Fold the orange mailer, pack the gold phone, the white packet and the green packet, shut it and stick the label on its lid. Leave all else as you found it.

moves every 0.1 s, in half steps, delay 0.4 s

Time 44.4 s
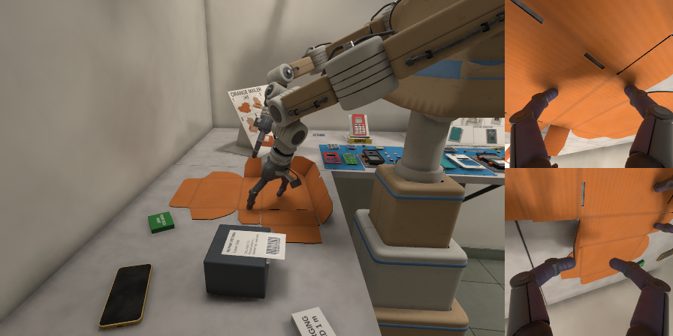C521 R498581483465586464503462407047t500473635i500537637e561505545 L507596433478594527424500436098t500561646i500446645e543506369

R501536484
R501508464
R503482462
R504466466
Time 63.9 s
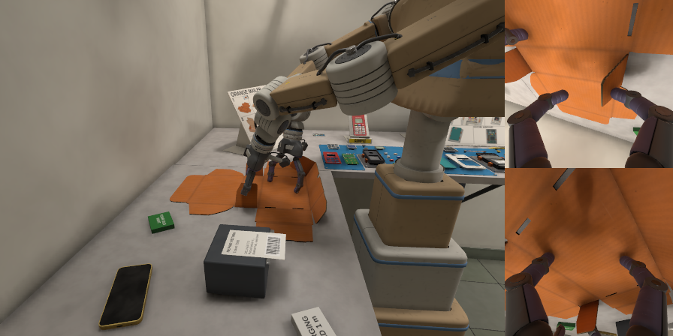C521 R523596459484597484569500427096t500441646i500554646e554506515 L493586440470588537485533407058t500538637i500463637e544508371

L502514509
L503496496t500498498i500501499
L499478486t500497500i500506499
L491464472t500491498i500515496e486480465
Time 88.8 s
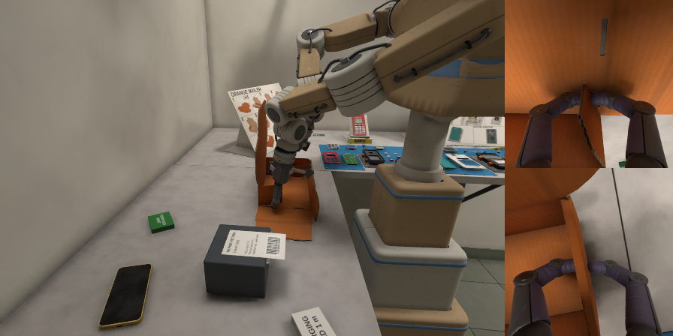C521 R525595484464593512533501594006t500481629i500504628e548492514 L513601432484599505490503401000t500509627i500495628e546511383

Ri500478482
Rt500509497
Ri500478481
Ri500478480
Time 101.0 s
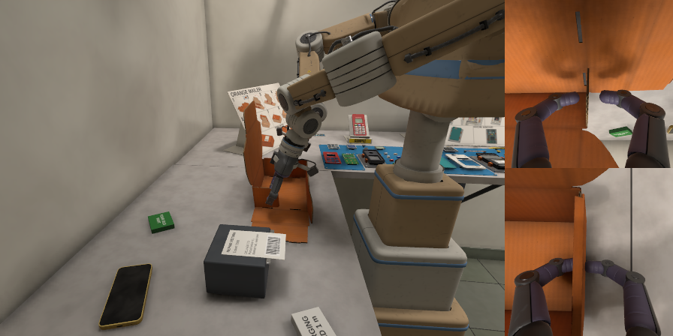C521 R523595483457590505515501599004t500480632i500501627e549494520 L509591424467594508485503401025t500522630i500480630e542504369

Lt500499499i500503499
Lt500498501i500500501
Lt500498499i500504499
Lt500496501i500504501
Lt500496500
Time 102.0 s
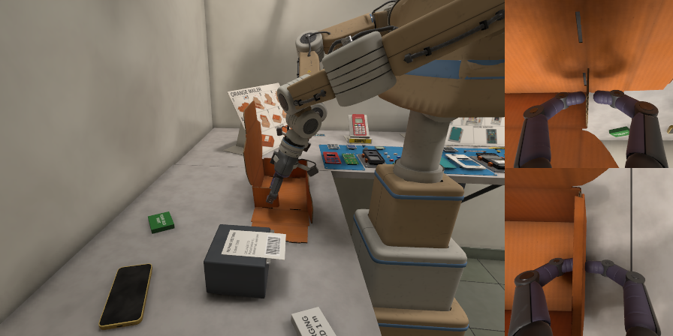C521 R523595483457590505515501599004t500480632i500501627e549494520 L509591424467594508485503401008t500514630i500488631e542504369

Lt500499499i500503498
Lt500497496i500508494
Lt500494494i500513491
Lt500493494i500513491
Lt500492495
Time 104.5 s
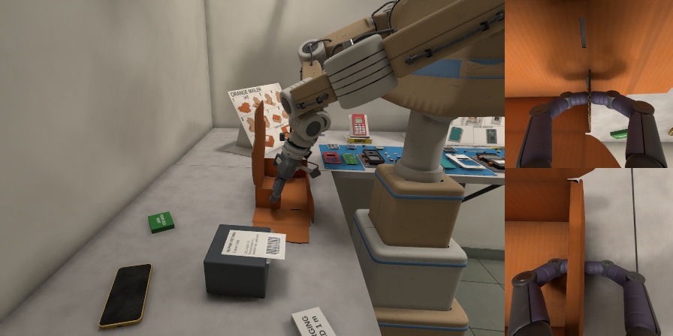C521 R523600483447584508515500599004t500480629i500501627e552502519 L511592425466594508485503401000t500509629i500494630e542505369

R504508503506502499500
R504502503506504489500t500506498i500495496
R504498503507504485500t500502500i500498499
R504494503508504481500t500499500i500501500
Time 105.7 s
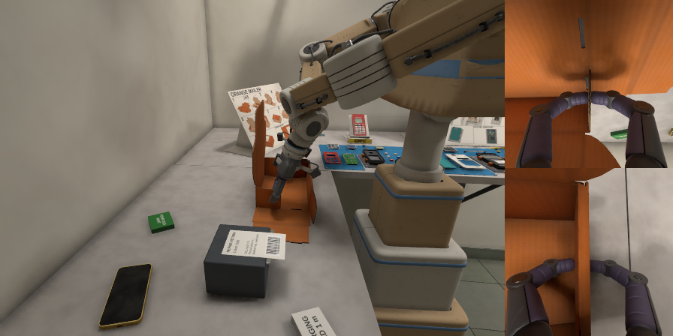C521 R523598483457588520518487598018t500472630i500507629e552503512 L511592425466594508485504401000t500509629i500494630e542505369

Rt500504499
R504498501t500505499
hold
R502498500t500504499
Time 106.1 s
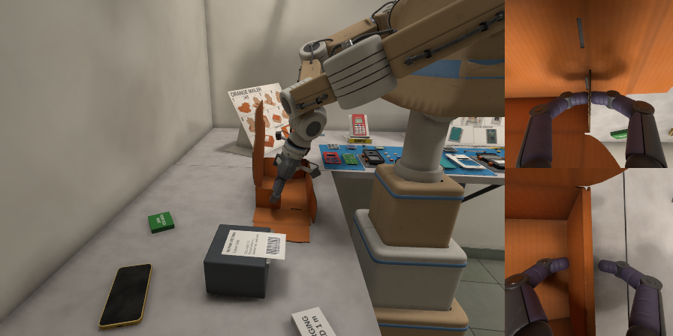C521 R523597483459589522518484597038t500466632i500520630e552502511 L511592425466594508485504401000t500509629i500494630e542505369

hold
Rt500503500
Rt500503500
R502496500496498501500
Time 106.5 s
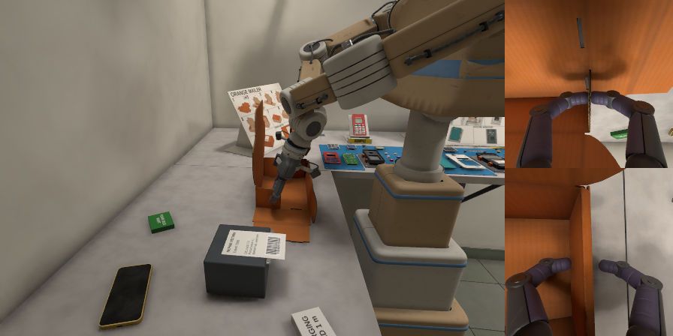C521 R523597483459589522518484597035t500469631i500521630e552502511 L511592425466594509485504401000t500509629i500494630e542505369

R500498500486496501500
R500498500479494502500
R500498502477494504500
R502498500481494503500t500501500
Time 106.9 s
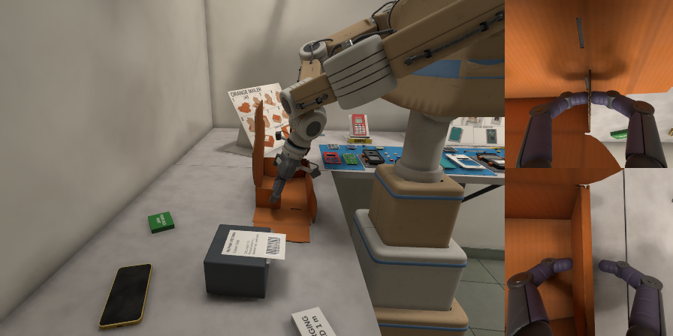C521 R523597483459589522518484597033t500471631i500521630e552502511 L511592425466594509485504401000t500509629i500494630e542505369

hold
hold
hold
Rt500503499i500495500
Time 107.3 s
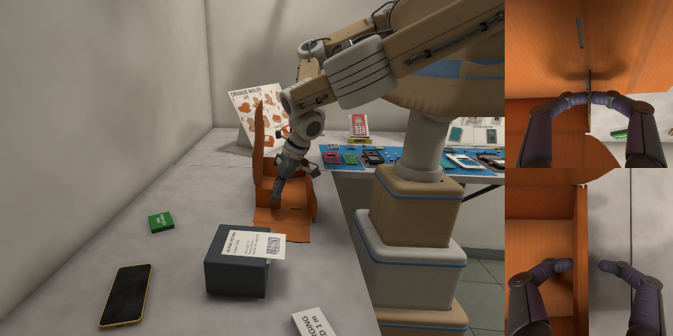C521 R523597483457590509515497599032t500472631i500521630e551500520 L511592425466594509485504401000t500509629i500494630e542505369

Lt500493497i500513492
hold
Ri500495500
Ri500495500
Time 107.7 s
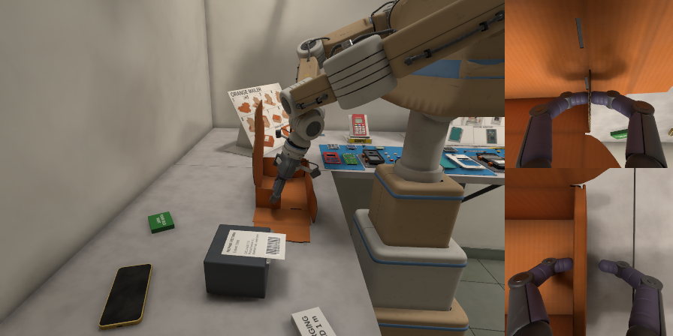C521 R523597483457590505514501599032t500472631i500521630e552500523 L511592425466594508485504401000t500509629i500494630e542505369

hold
R502496500i500495500
Ri500495500
Ri500495500
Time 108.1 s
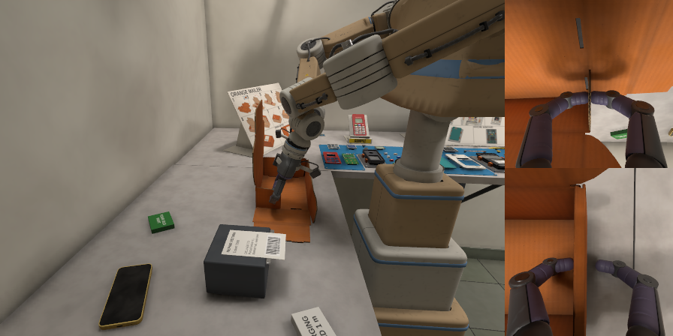C521 R523597483457590505514501599026t500473631i500516630e552500524 L511592425466594508485504401000t500509629i500494630e542505369

Ri500495500
Rt500504499i500498500
Rt500508497i500496497
Rt500513495i500490493
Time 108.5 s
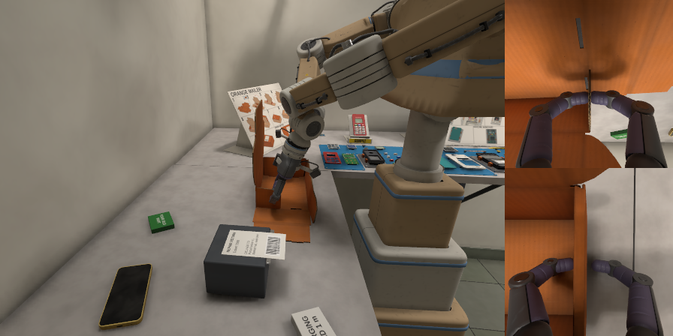C521 R523597483457590505514501599020t500473631i500510630e552500524 L511592425466594508485504401000t500509629i500494630e542505369

Rt500516492i500484487
Rt500513493i500485489
Rt500514493i500483489
Rt500514494
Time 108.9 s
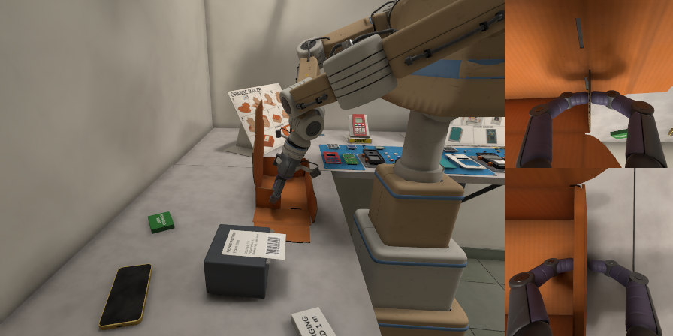C521 R523597483457590505514501599014t500475631i500506630e552500524 L511592425466594508485504401000t500509629i500494630e542505369

hold
Ri500482487
Rt500514492
hold
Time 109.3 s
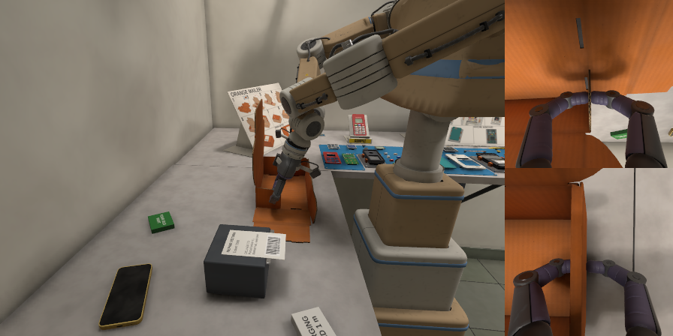C521 R523597483457590505514501599004t500482629i500503628e552500523 L511592425466594509485504401000t500509629i500494630e542505369

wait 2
Lt500495498i500510494
Lt500498499i500504498
Lt500501500i500499500
Lt500503500i500497500
Lt500505500i500495500
Lt500512501i500488500
Lt500508501i500489501
Li500493501
hold
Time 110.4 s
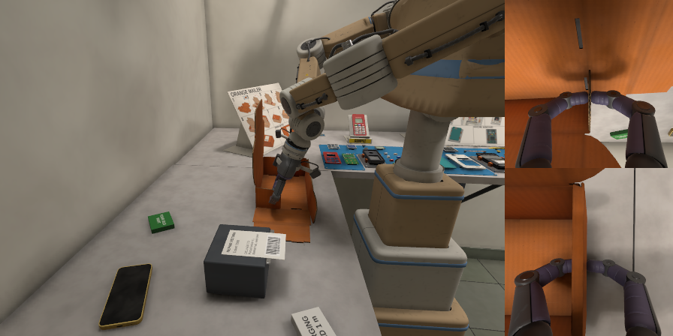C521 R523597483457590506514500599004t500482630i500503629e552500523 L511593425466594508485503401001t500510629i500493630e542505369

hold
Lt500504500i500495500
L504496503t500514503i500483504
L505494505t500518510i500473516
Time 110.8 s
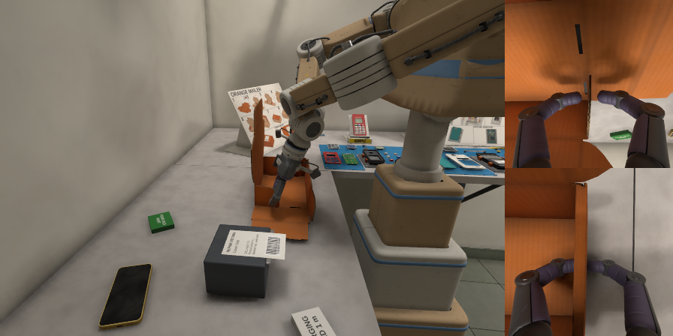C521 R523597483457590505514501599004t500482630i500503629e552500523 L511593425467594508485503401021t500520630i500482630e543505369

L507482505t500531515i500468515
L507464503e491480504
L512444500t500516506i500487503e486468499
L520432502t500496501i500504500
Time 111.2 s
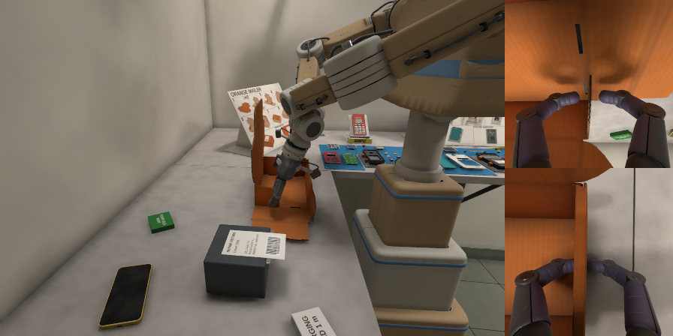C521 R523597483457590505514501599004t500482630i500503629e552500523 L511593425467594508485503401030t500524631i500477631e543505369

L523448508503506496500t500502500i500497500
L524474515505512495500t500504500i500498500
L523486517507514495500
L524490515507514495500t500503500
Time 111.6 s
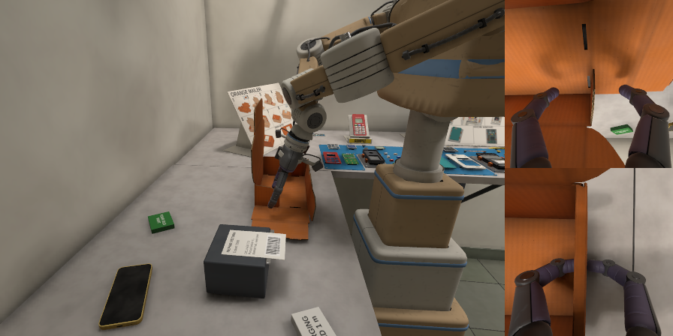C521 R523597483457590505514501599004t500482630i500503629e552500523 L513586426466594508485504401091t500554646i500446647e541502369

L524490515507514495500
L525488517509516496500
L525488519509516498500
L523488517507514497500
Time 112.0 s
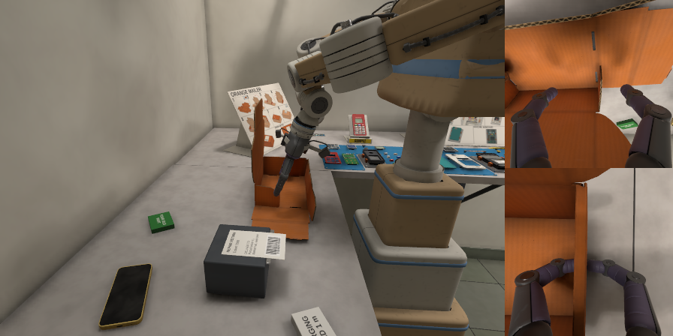C521 R523597483457590505514501599004t500482630i500503629e552500523 L517579429470594514478507403095t500556647i500444647e540499368

L523488517507514495500
L523488517509516496500
L523490517509516496500
L523490517507514495500
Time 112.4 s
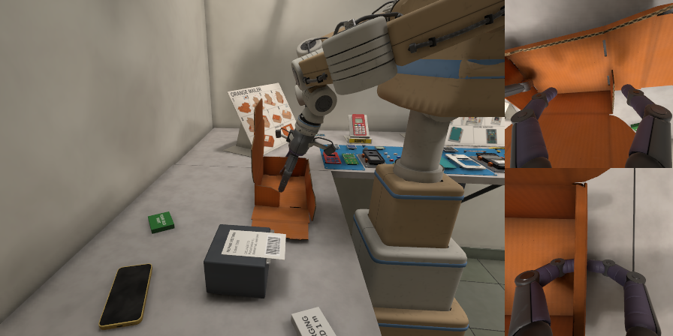C521 R523597483457590505514501599004t500482630i500503629e552500523 L522577432474594522468514406096t500557646i500444647e540499365

Ri500481485 L525490517507514495500
L525488519509516496500
L523488519509516496500
L523488517507516495500
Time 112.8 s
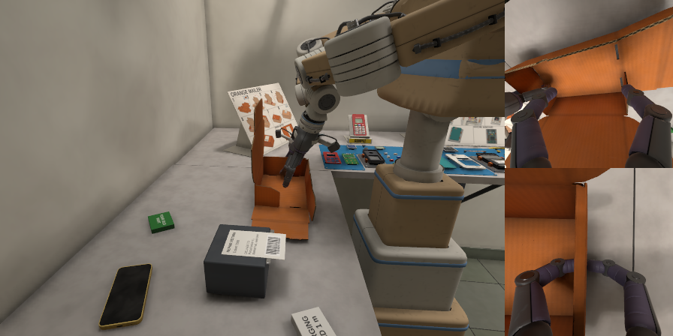C521 R523597483457590505514501599004t500482630i500503629e552500523 L527575436480593530458520411096t500557646i500444647e541499362

L523490517507514495500
L523490517507514495500
L522490514507514497500
L518490514507512497500
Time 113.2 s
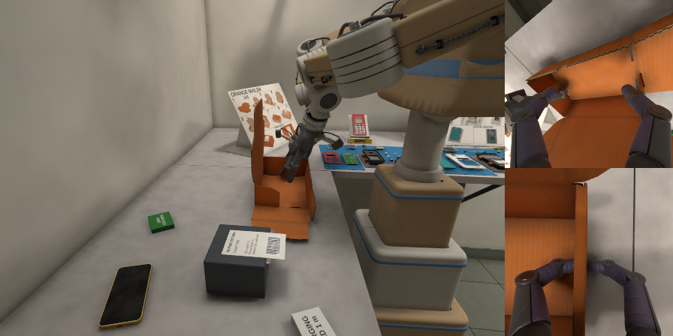C521 R523597483457590505514501599004t500482630i500503629e552500523 L532573440487592537449526418096t500557646i500444647e541500361

L514492511507508497500
L511494508504506499500
L507496503
L506496501500502500500
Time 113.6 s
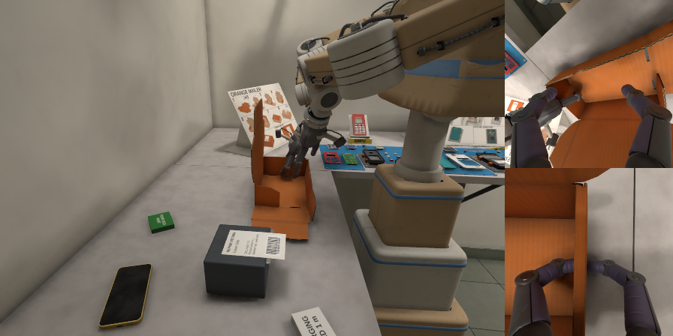C521 R523597483457590505514501599004t500482630i500503629e552500523 L536572444494590543442532425096t500557646i500444647e541500361

hold
hold
L500528500
L498560502500502500500
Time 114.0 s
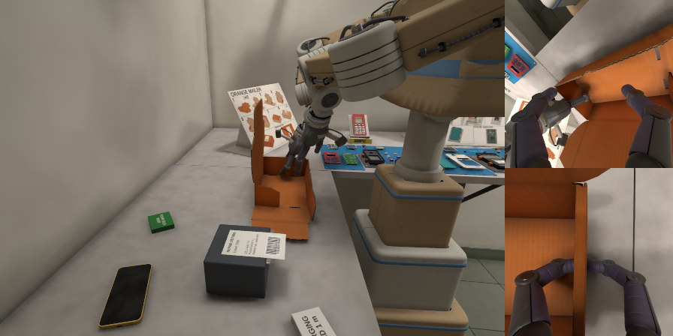C521 R523597483457590505514501599004t500482630i500503629e552500523 L538571446497589546439535429096t500557646i500444647e542501360

L498572502
L498570500502502500500
L501566496
L505558497500498500500
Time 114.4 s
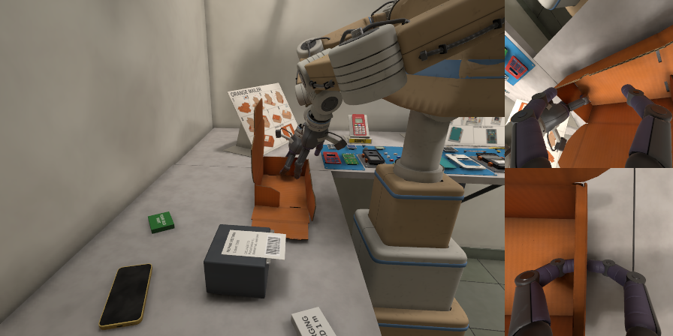C521 R523597483457590505514501599004t500482630i500503629e552500523 L538575446498589546438535429096t500557646i500444647e542502361

L502534502498488500500
L499518506497478495500
L496516509498472489500t500503500e502508521
L496514509498474487500t500504500
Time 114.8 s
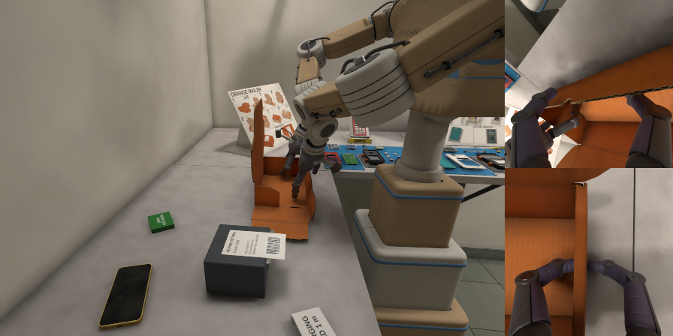C521 R523597483457590505514501599004t500482630i500503629e552500523 L538590446499589546438536430096t500557646i500444647e546510361

L497514507500476488500
L497512506502476488500t500505501
Rt500513492i500480483
Rt500516491i500477481 L500512502505490493500t500506501
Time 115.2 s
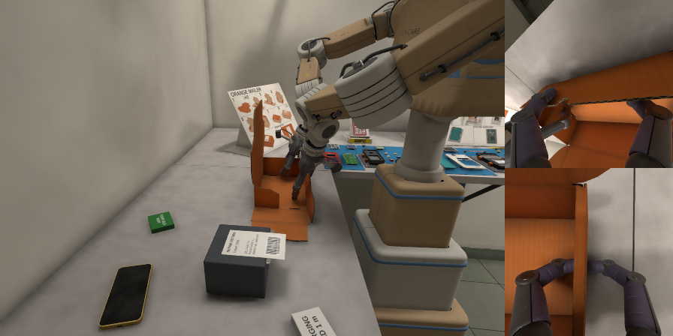C521 R523597483457590506514500599004t500483630i500503630e552500523 L536591447492591542449532420095t500555646i500443647e547512365

L504510499507504497500
L507506495510516500500t500507500
L507502493510522500500t500507500
L508500491510522500500t500507500
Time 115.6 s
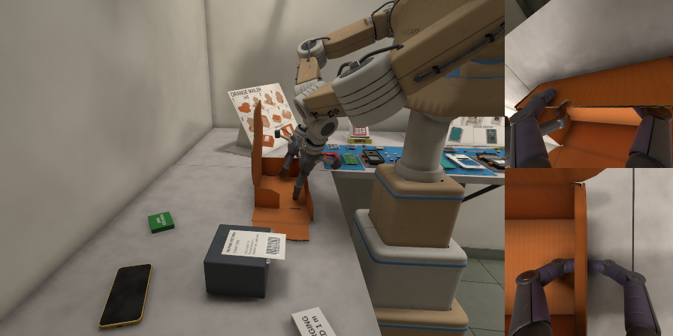C521 R522597483456590506514500599004t500483631i500503630e552500523 L535591448491592539457532416095t500554646i500443646e546512368

L510498492510520502500
L508492491508518501500
L505462495506512501500
L502428498
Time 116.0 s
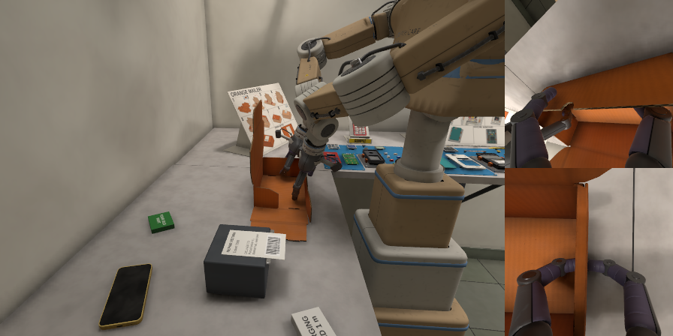C521 R523597483457590506514500599003t500483631i500504630e552500523 L536591447494591542446532423096t500557646i500444647e546511366

L504406501t500497500
L502404500t500491500i500506500
L491440492496494499500t500486500i500512500
L481478484494488501500i500512500
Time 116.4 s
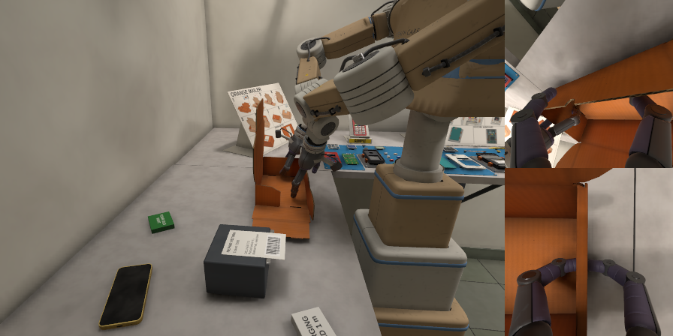C521 R523597483457590505514501599003t500483631i500504630e552500523 L537586446497589546437534430101t500562646i500444647e546510362

L477500481491484502500t500493499i500512494
L477504481493484505500t500496499i500512488
L477504483493484505500t500496499i500512485
L477506481491484504500t500494495i500511489
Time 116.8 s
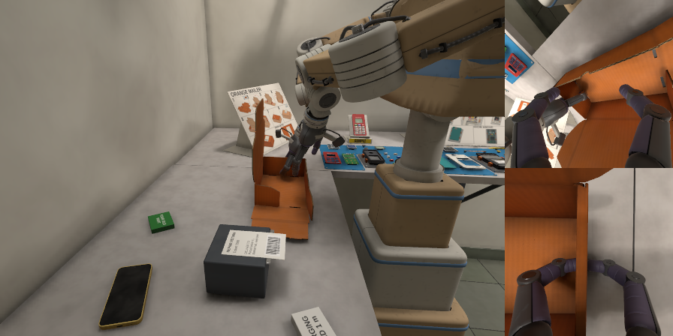C521 R523597483457590505514501599003t500483631i500504630e552500523 L536571445496589545439533428084t500551646i500451647e542501360

L477504481491484504500t500492491i500505494
L477504481491484504500t500489487i500503498e495490507
L477504481493484505500t500489489i500503500e494490509
L477504483493484505500t500491493i500503500
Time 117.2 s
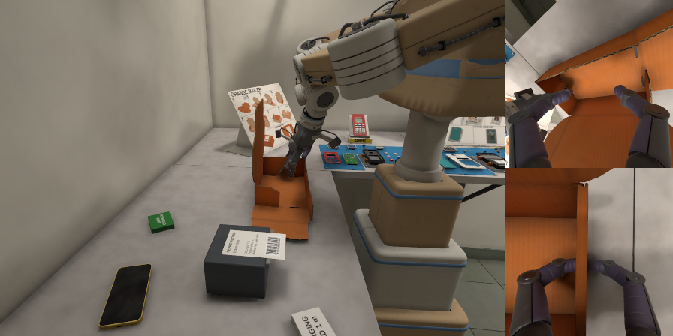C521 R523597483457590505514501599003t500483631i500504630e552500523 L530572441488591539448528419061t500545645i500467634e541500360

L477504483491484504500t500495498i500501500
L477504483491484504500t500503505i500505499
L477506481493484505500t500506503i500501500
L477506481493484505500t500500498
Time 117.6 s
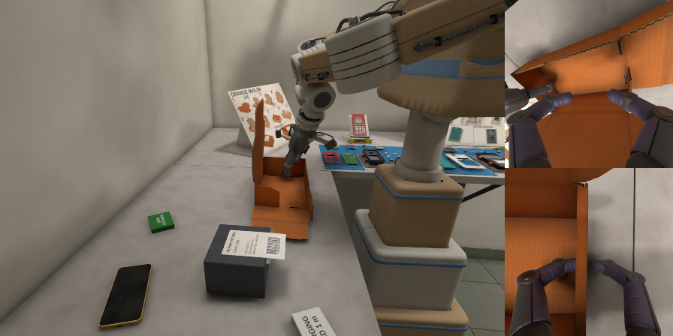C521 R523597483457590505514501599003t500483631i500504630e552500523 L525574436482593532457521412043t500531632i500472631e540498362

L479504482491484504500
L477504483491484504500t500496497
L477504483493484505500t500498499
L477504481493484505500t500497500
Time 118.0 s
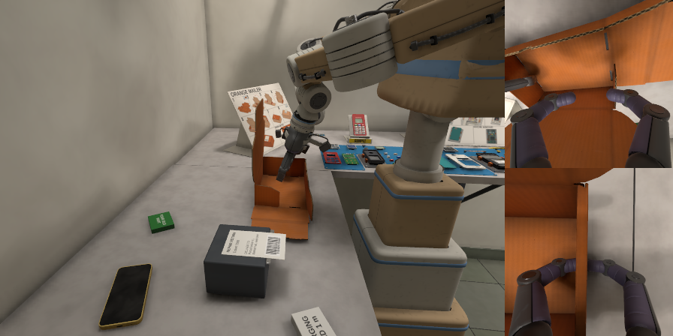C521 R523597483457590505514501599003t500483631i500504630e552500523 L519576432476594524467515407042t500533634i500475630e540498364

L479504484493486505500
L484502487493488505500
L488502488493490503500
L491500492496494501500
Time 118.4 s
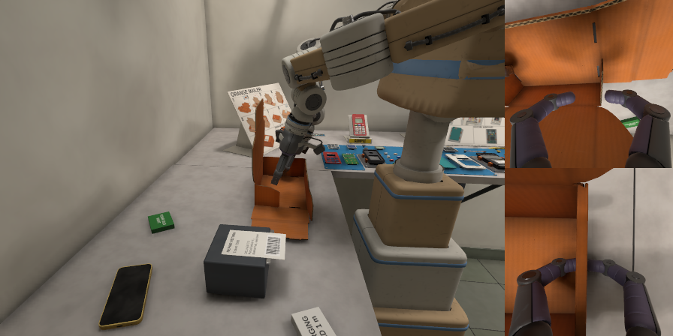C521 R523597483457590505514501599003t500483631i500504630e552500523 L513577428470594515478509403038t500529630i500474631e539498366

L496498497
L500498498500498502500
hold
hold
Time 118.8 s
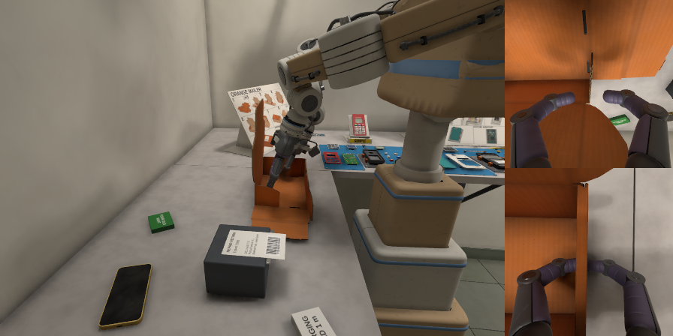C521 R523597483457590505514501599003t500483631i500504630e552500523 L509578425468594508486504401036t500527630i500474631e539498369

L504520501
L504544501
L504554499
L504550499
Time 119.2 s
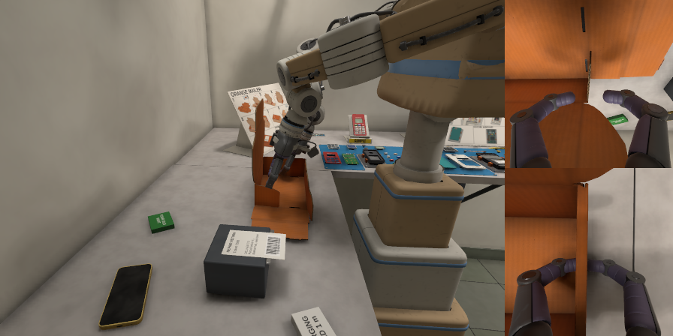C521 R523597483457590505514501599003t500483631i500504630e552500523 L509579425467594507487503401036t500527630i500474631e539498369

L504530501
L504510499
hold
hold
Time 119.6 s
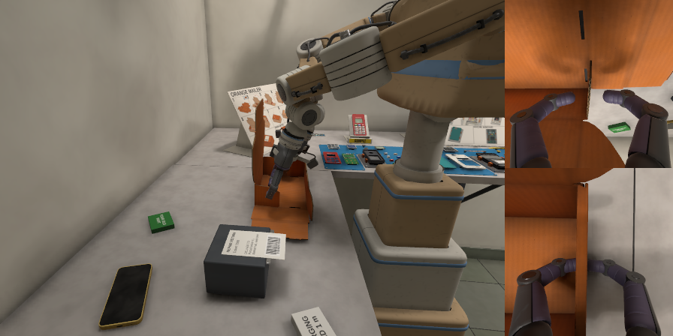C521 R523597483457590505514501599003t500483631i500504630e552500523 L509588425467594507487503401036t500527630i500474631e541502370

L502496500t500498499i500504499
Lt500498500i500502500
Lt500497499i500506498
Lt500497500i500503500
Lt500499499i500503499
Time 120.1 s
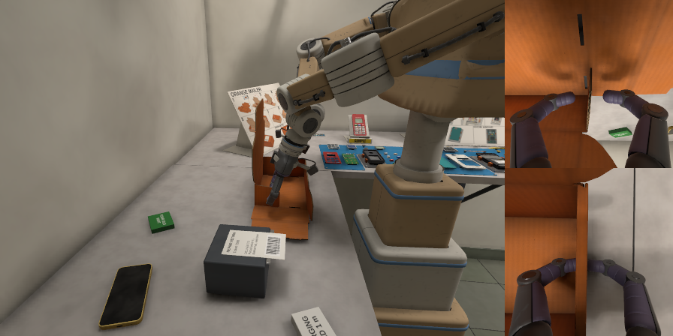C521 R523597483457590505514501599003t500483631i500504630e552500523 L509591425467594507487503401036t500527630i500474631e542504370

Lt500496499i500507498
Lt500501500i500501500
Lt500497500i500505499
Lt500501501i500499502
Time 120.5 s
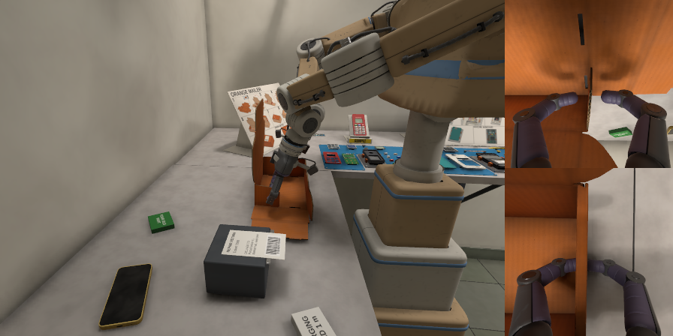C521 R523597483457590505514501599003t500483631i500504630e552500523 L509591425467594508487503401029t500524630i500479630e542504370

Lt500497499i500504499
Lt500498501i500498502
Lt500497499i500503499
Lt500496501i500500501
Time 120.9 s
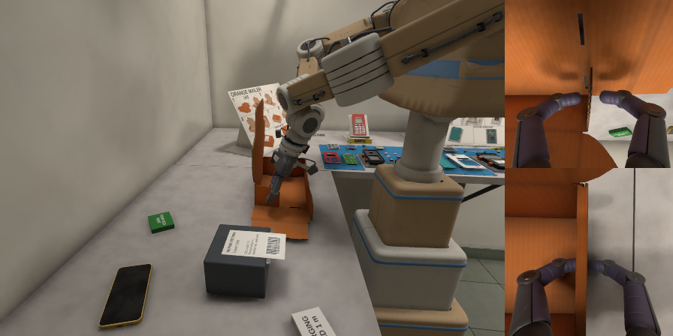C521 R523597483457590505514501599003t500483631i500504630e552500523 L509591425467594508487503401022t500522629i500483629e542504370

Lt500498499i500504499
Lt500498501i500500501
Lt500498499i500504499
Lt500497501i500503501
Lt500496501i500504501
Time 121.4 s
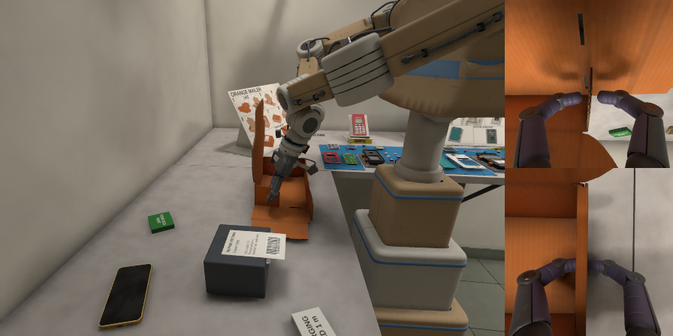C521 R523597483457590505514501599003t500483631i500504630e552500523 L509591425467594508487503401018t500519629i500484629e542504370

Lt500496501i500504501
Lt500496500i500504500
Lt500496500i500505500
Lt500496500i500505500
Lt500496500i500505500
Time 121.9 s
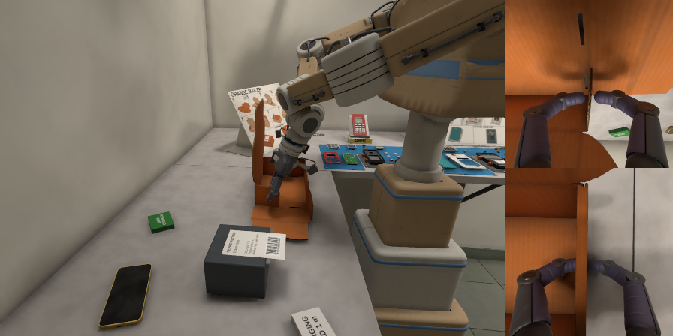C521 R523597483457590505514501599003t500483631i500504630e552500523 L509591425467594508487503401010t500515630i500488630e542504370

Lt500499499i500502499
Lt500496496i500507495
Lt500493494i500512491
Li500513491
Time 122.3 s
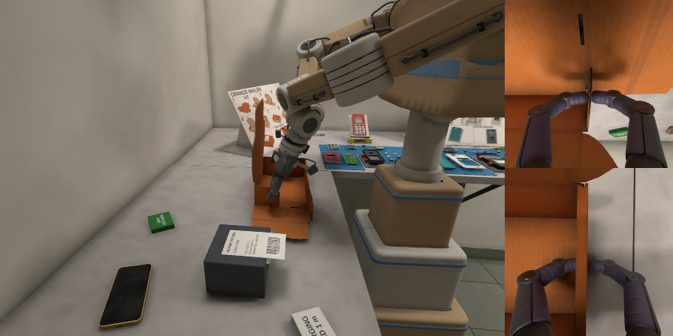C521 R523597483457590505514501599003t500483631i500504630e552500523 L509591425467594508487503401001t500510630i500492631e542504370

Lt500492495i500513492
hold
hold
L506500501
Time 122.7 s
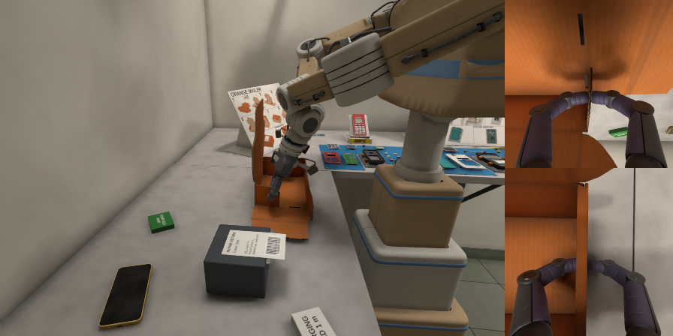C521 R523597483457590505514501599003t500483631i500503630e552500523 L509591425467594508487503401000t500509629i500494630e542504370

L510504502
L512508502
L512508502
hold
hold
